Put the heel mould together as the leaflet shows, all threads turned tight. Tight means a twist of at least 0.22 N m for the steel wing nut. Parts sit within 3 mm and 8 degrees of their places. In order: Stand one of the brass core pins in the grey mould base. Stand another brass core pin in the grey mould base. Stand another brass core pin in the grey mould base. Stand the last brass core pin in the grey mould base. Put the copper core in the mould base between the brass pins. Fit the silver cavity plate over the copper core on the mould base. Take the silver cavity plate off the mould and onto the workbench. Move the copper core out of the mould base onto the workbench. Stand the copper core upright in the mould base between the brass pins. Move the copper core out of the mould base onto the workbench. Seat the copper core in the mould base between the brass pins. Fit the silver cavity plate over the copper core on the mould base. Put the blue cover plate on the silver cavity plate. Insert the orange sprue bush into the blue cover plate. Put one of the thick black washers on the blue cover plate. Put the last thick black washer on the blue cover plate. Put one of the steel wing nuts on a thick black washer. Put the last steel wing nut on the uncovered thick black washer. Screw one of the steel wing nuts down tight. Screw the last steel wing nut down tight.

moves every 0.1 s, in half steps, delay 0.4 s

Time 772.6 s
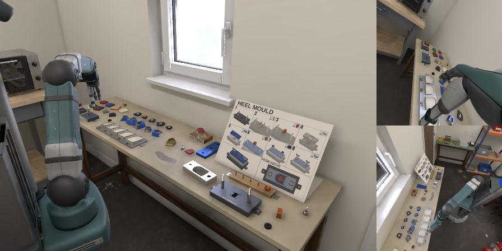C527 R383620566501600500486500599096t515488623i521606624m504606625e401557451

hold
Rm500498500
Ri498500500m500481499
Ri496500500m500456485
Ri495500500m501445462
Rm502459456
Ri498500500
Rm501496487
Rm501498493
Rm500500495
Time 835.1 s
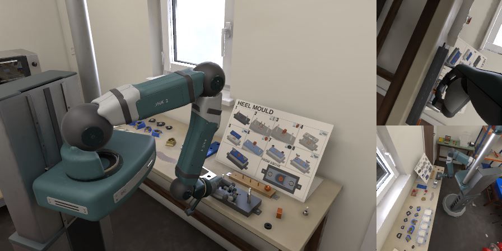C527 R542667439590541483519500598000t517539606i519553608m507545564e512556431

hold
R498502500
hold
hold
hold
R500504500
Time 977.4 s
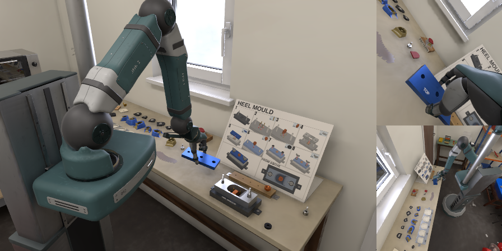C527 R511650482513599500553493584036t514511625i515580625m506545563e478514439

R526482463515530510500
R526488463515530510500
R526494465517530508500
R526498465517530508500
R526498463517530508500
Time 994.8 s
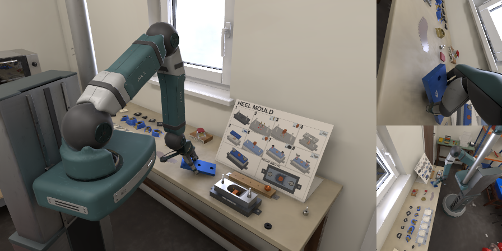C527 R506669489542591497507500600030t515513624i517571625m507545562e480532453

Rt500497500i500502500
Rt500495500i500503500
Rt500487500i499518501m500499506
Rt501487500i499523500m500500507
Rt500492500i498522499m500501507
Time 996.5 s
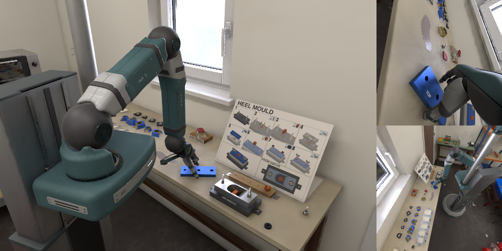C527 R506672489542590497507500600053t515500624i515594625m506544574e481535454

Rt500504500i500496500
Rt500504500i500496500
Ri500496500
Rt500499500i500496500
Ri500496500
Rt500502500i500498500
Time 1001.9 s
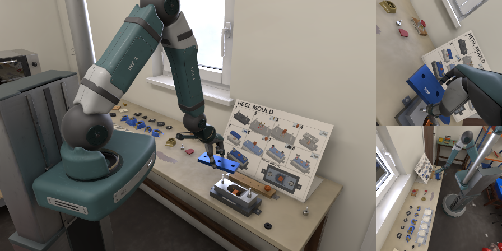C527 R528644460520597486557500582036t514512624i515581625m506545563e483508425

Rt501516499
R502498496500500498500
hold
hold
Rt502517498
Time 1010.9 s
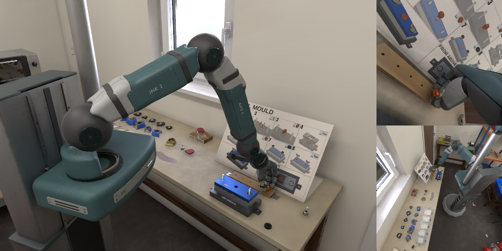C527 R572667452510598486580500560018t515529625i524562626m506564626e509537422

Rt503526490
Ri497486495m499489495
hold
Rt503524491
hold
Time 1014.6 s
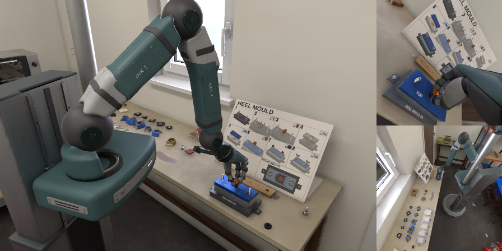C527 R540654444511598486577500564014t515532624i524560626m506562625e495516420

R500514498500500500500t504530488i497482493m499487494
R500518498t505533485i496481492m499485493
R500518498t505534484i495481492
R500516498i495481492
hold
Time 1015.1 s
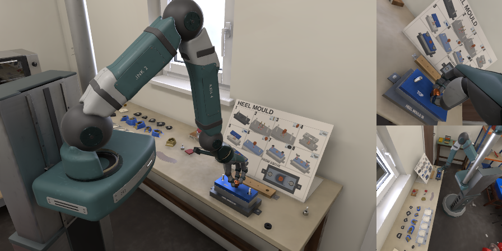C527 R540655444511598487577500564014t515532624i525560626m506561625e496517420

R502514498
hold
hold
R500508498
R500502498t504526490i497486495m500488495
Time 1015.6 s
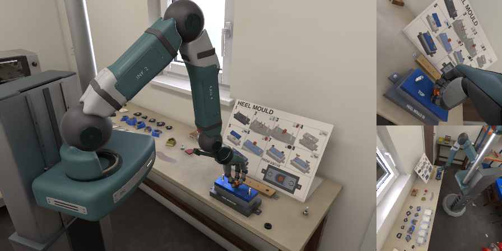C527 R540656444512598487577500564013t514532624i525560625m505561624e497517420

Rt501509498i499495499m500496499
R500502498t500499500i500501500m500501500
Rt500497500i500503500m500503500
Rt500495499i500504499m500505499
Rt500492500i500510499m500509500
Rt500494500i499510499m501508500
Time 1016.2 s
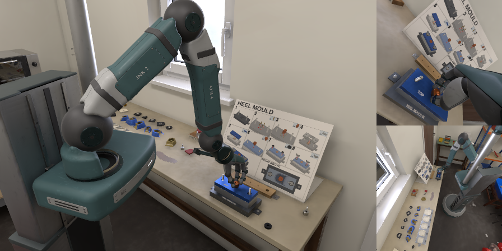C527 R540655444511598487577500564015t515531624i525561626m505562625e496517420

Ri499506500m501503501
Ri499501500
Rt501500500
Ri499499500
hold
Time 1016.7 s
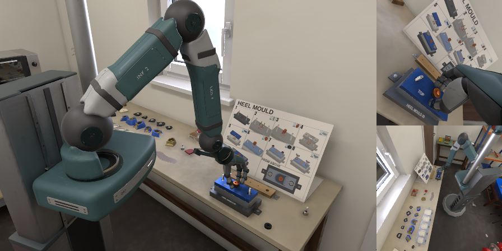C527 R540656443511598486577500564031t514524624i525570625m506571625e496517420

hold
R500484500
R500468500502502500500t500503501i500496501m500495500
R500472498509514505500
R500488496517528510500t500504500i500495500m500495500
R502498496519532512500t500505500i500493500m500495500
R502502496517530512500t500505500i500493500m500495500
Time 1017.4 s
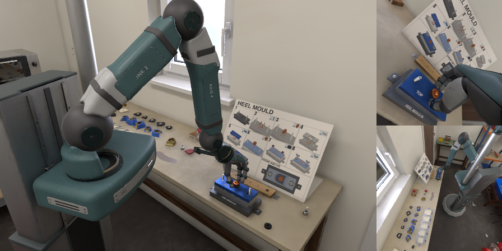C527 R540653444511598487577500564032t515523624i523571625m506570625e496516420

R500500498511518507500t500504500i500494500m500495500
Rt500505500i500493500m500495500
Rt500505500m500495500
Rt500505500
Rt500505500i500499499
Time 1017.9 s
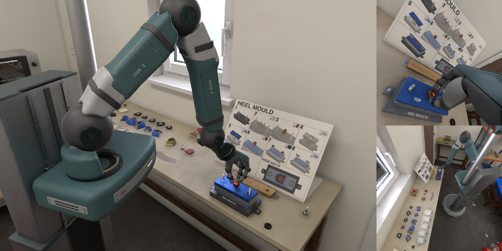C527 R540651443500600499590500544017t515529625i524561626m506562625e494513417

Rt500506498i500497498m500497498
R500502500t500502500i500500499m500499500
R500508498i500501500
R500514498500500500500i500502501m500501501
R500516498
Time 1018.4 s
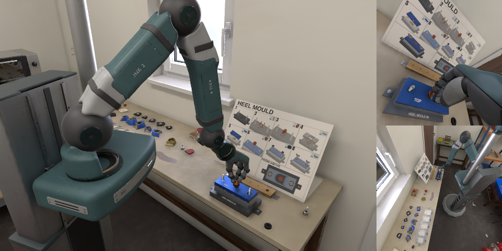C527 R540651443500600500590500543005t516536625i524556626m506556625e494513417

R500516498
R498522498m500502501
R498528498
R498534498t499500500m500503502
R498534498i501502501
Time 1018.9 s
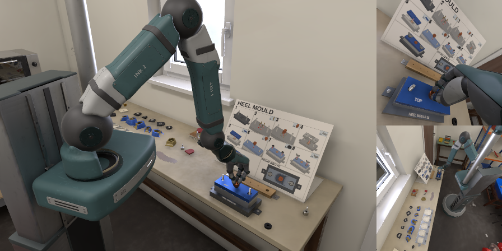C527 R540652443501600500590499543002t515538625i523555625m506554624e495515418

R498528498m501504502
Rm501505502
Ri501504502
Rm501506503
R496524498i501505502
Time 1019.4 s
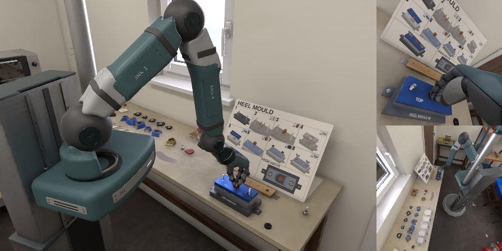C527 R540654443501600501590498543001t515537625i523554624m506554624e497517418

R496512496t500501500i502506502
R496496498t500495500i502512502m500512503
R498476498t500490499i502516501m500515501
R500462498t500492500i500510500
R500470498i499502499m500501499
R500490500i499497499m500496499
hold
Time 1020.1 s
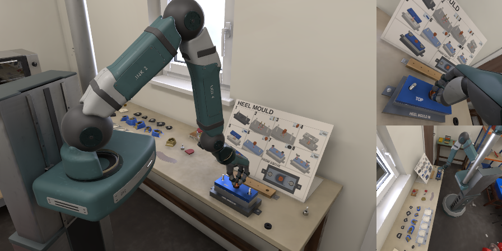C527 R540654443500600500590500543006t515537625i525558626m507559626e496516418

hold
hold
Rt500496501i499506502m499496498
R500500500t500484502i498519503m498484486
Rt500470501i494532501m499478466
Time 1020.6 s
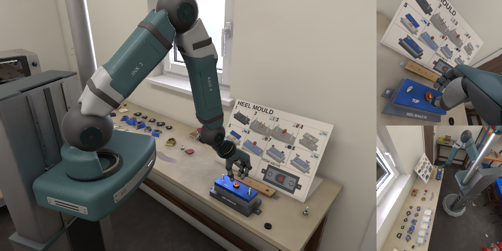C527 R540649443500600500590500543021t515529625i524565625m507566625e492512416

Rt500465498i495533497m500483460
Rt500474496i494522495m501496470
Ri496510497m501500484
Rm501499494
Rm500500495
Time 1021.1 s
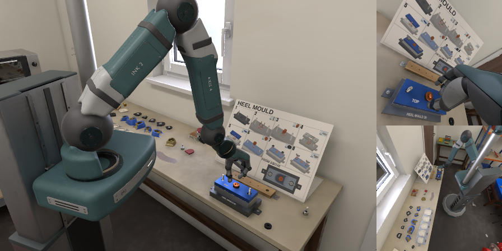C527 R540648443500600500590500543031t515520626i523578628m505554616e492511416

hold
hold
hold
R510508485500504500500t500515501i499484500
R520518468500510500500t500517499i499483499
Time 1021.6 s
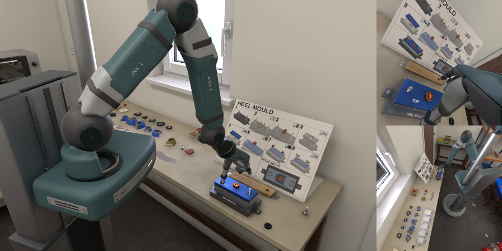C527 R540648443500600500590500543071t515488623i516606624m506542577e492511416

R527520459500512500500t500515496i500485495
R527518457500512500500t500511489i501486483
R527516457500512500500t501511485i501488485
R529514455500512500500t501511487i501490489
R529514453500512500500t501508494i500502500
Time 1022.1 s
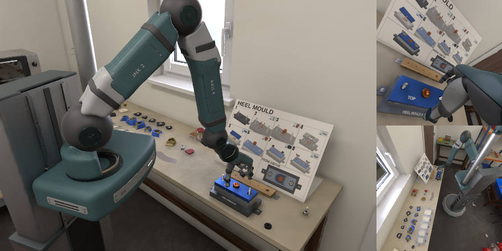C527 R543651439500600500592500539049t515503623i515590623m506544575e494513415

R527514453500512500500t500504497i500499499m500500499
R527512455500512500500t500504499i500496500
R527514455500512500500t500500499i501498498
R529514455500510498500t501504499i501495499m500500498
R529516455500510498500t500502500i500498500m500500501
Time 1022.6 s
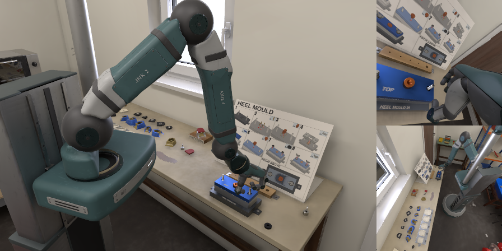C527 R550655427500600500596500527027t516518608i516577609m506544575e501517410

R525522457500510500500t500501500i500498500m500500501
R522528462500508500500t500501500
R519538470500506500500i500497500
R515544476500506500500i500500501
R508544485i500501500
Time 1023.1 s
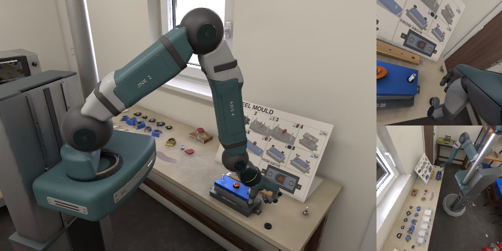C527 R558659416500600500599500517020t516522606i517572607m506544574e506521403

R503540492
R500524496
R500508498
hold
hold
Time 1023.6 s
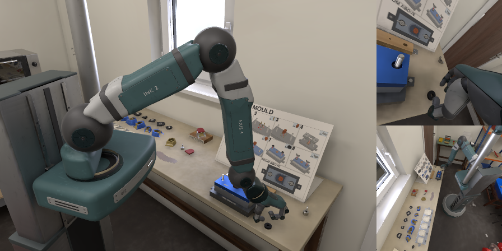C527 R562670410500600500599500512019t517523606i517571608m506544574e512531400

R500510500
R498520500
R498522502
R500520502
R500512500
hold
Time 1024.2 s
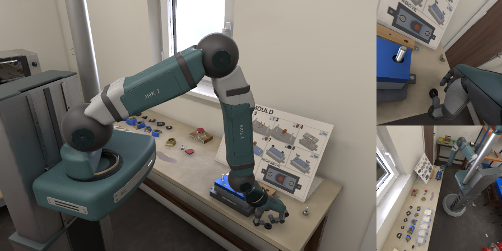C527 R562673409500600500599500512020t517523606i517572607m506544574e514535400

Rt501505500i500496501
hold
R498504500
Ri500496501
Ri500496501
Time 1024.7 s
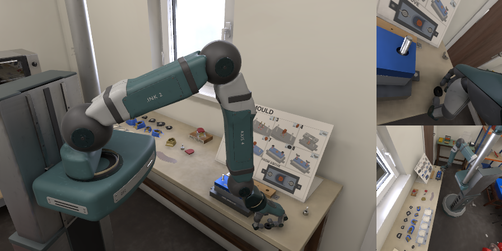C527 R562677410500600500599500512020t517523606i517571607m506544574e516538400

Rt500501501i500496501
Rt500502500i500496500
Rt500503500i500495500
Rt500500499i500499500
Rm500500497
hold
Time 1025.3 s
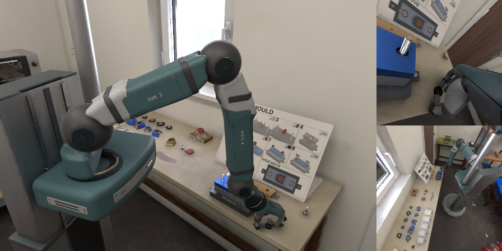C527 R562677410500600500599500512012t517528606i517566607m506544574e516538400

Rt500502500i500498500m500500497
Rm500500497
hold
Rm500500498
R498502498
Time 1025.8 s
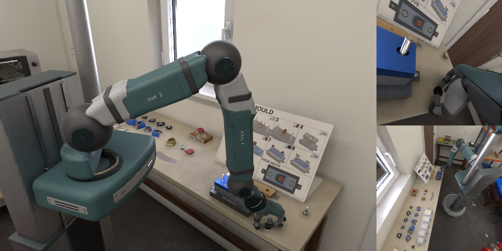C527 R562677410500600500599500512011t517528606i518564607m506544572e516538400

R498496498
R498486500
R500476502
R497468508500498500500t500502499i500497499
R492446515500496500500
R489424525500494500500
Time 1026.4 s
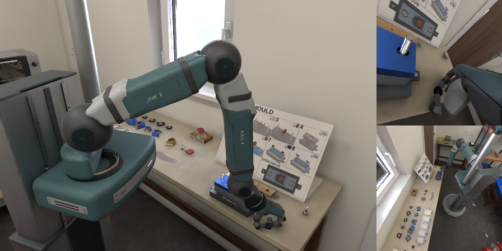C527 R562677409500600500599500512010t517529606i518564608m506544569e516538400

R482412534500492500500
R479416544500490500500
R471448563500484502500
R463484580500480502500
R467506575500482500500
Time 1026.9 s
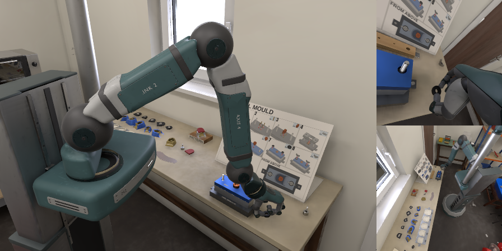C527 R560664413500600500599500515008t517530606i518563607m506544569e509526401

R476512556500486500500
R487508529
R495502511
hold
R500500502500500500500
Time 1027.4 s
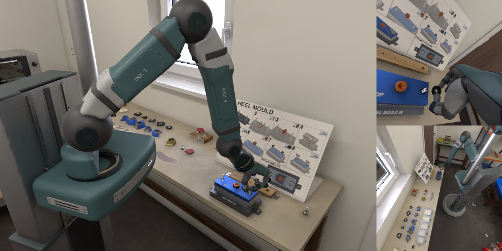C527 R552653429500600500596500529008t517530606i518563607m506544569e500516409

hold
hold
R500500498504506500500
R500502496508512503500
R500502496510514503500
R500502496510514501500
